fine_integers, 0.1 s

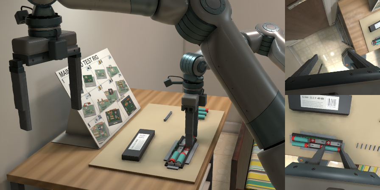R 544 -124 35, 0 0 -100, 29 -96 0, 64. L 559 457 307, 0 0 -100, 0 -100 0, 128. Base. Camera -47 962 599, 56 -76 -32, -81 -59 -1
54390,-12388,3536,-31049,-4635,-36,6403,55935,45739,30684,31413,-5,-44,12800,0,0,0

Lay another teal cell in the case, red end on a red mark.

54344,-12359,3447,-31048,-4637,-33,7903,55924,45730,30694,31414,-6,-40,12800,2,0,1
